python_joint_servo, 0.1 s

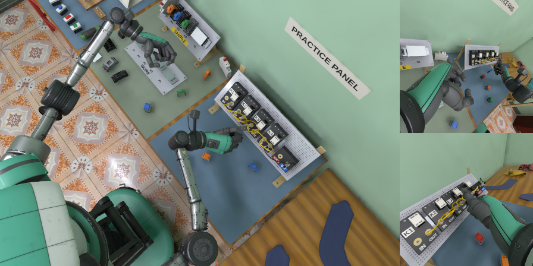R joints 82 13 -80 81 8 -97 145, 680 -35 140, 74 15 -65, 31 -94 15, 0, tips 65 96 80, 22 54 80, 5 55 84, -12 51 79, -29 49 69. L joints 79 39 -30 46 102 -93 14, 621 271 239, -37 -80 -47, -93 29 23, 12, tips 18 -28 106, 18 -66 108, 6 -44 74, -10 -40 66, -22 -39 60. Torso joints 217. Base. Camera 382 -212 1125, 19 23 -95, 77 -64 0
right.servo_j([1.428, 0.228, -1.390, 1.418, 0.138, -1.691, 2.533])
right.gripper.move(0.000)
right.move_thumb(0.065, 0.096, 0.080)
right.move_index(0.022, 0.054, 0.080)
right.move_middle(0.005, 0.055, 0.084)
right.move_ring(-0.012, 0.051, 0.079)
right.move_little(-0.029, 0.049, 0.069)
left.servo_j([1.381, 0.682, -0.524, 0.811, 1.778, -1.620, 0.248])
left.gripper.move(0.012)
left.move_thumb(0.018, -0.028, 0.106)
left.move_index(0.018, -0.066, 0.108)
left.move_middle(0.006, -0.044, 0.074)
left.move_ring(-0.010, -0.040, 0.066)
left.move_little(-0.022, -0.039, 0.060)
torso.move(0.217)
base.move(0.000, 0.000, 0.000)

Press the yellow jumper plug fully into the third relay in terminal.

right.servo_j([1.430, 0.223, -1.385, 1.410, 0.148, -1.693, 2.522])
right.move_thumb(0.064, 0.096, 0.080)
right.move_middle(0.005, 0.055, 0.083)
right.move_ring(-0.012, 0.052, 0.079)
left.move_middle(0.006, -0.044, 0.073)
left.move_little(-0.021, -0.039, 0.060)
base.move(0.000, 0.000, 0.001)
